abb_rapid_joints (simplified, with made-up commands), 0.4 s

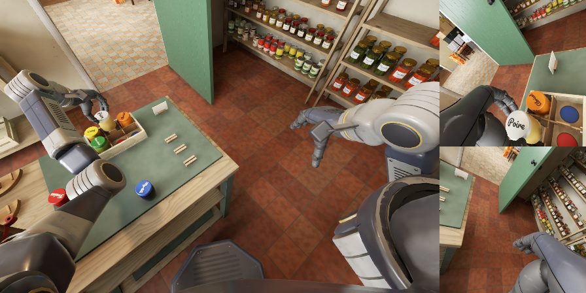R joints 76 55 -45 141 65 -116 32, 329 -274 1049, 0 0 -100, 100 0 0, 96, tips 15 -12 123, 21 106 124, 4 106 125, -13 107 122, -28 104 102. L joints 8 57 26 55 3 -81 -44, 666 340 921, 0 0 -100, -96 26 0, 45, tips 15 -16 124, 24 -76 125, 6 -76 125, -10 -43 56, -22 -42 51. Torso joints 580. Base. Camera 104 -13 1429, 55 -10 -83, -18 -98 0
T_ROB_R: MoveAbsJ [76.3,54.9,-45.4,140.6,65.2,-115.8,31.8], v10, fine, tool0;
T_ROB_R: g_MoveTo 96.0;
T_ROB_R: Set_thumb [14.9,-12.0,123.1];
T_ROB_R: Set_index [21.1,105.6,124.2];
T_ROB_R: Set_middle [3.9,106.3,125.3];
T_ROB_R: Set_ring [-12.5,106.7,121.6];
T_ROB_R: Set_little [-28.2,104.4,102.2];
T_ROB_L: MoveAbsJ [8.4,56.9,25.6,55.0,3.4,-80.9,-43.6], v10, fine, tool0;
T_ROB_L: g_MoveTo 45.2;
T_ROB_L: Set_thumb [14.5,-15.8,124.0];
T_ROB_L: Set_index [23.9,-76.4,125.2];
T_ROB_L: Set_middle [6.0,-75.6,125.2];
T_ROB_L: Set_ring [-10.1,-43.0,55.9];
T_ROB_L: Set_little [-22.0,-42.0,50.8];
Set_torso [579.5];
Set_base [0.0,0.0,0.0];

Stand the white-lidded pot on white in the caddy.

T_ROB_R: MoveAbsJ [76.3,55.1,-45.2,140.6,65.4,-115.8,31.9], v10, fine, tool0;
T_ROB_L: MoveAbsJ [7.7,53.7,28.2,52.3,3.5,-75.2,-46.2], v150, fine, tool0;
T_ROB_L: g_MoveTo 30.3;
T_ROB_L: Set_thumb [15.2,-28.7,122.1];
T_ROB_L: Set_index [23.5,-68.9,124.2];
T_ROB_L: Set_middle [6.6,-68.9,123.2];
T_ROB_L: Set_ring [-10.2,-43.2,55.8];
T_ROB_L: Set_little [-21.6,-42.0,50.7];
